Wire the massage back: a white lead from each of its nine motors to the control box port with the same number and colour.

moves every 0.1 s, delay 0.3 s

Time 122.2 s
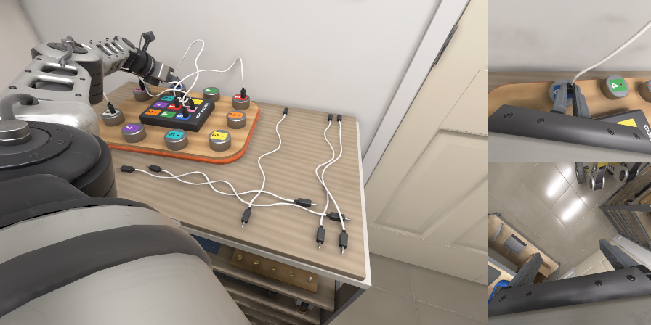C543 R619535206500600500435500576110e587497144 L444584444543565563583500444012e431535340 E549543

L501498500
hold
hold
L500498500
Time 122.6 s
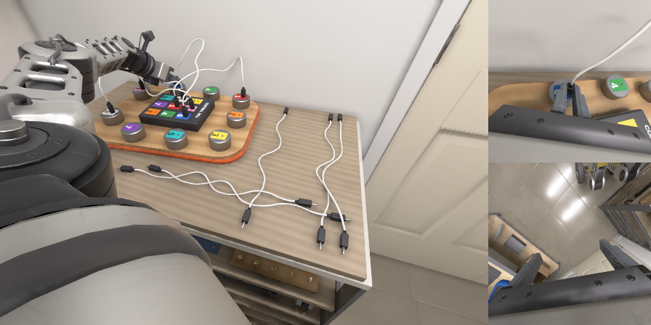C543 R619535206500600500435500576110e587497144 L444584444542565563583500444012e429534338 E549544

hold
L500498500501500499511
hold
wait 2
L499499498499500501500
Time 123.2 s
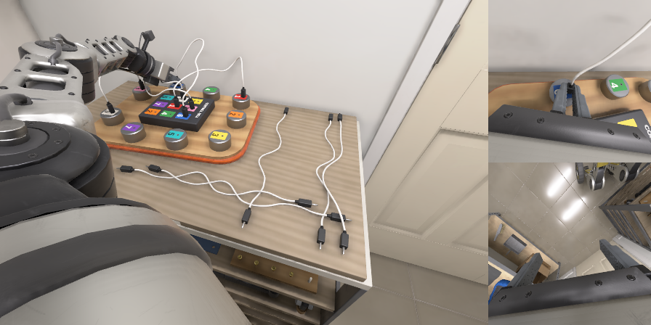C543 R619535206500600500435500576110e587497144 L444583444543564564583500444023e429534338 E549544

L495490492496500502500
L490480484493501504500
L486470477490501507500
L485461475490502509500
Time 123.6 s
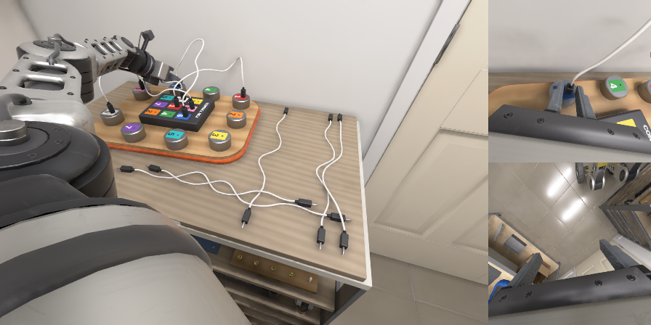C543 R619535206500600500435500576110e587497144 L444582443542565563583500444023e427533337 E549544

L491453479493507512500
L499447483496514515500
L507445485498522518500
L512447484500527519506
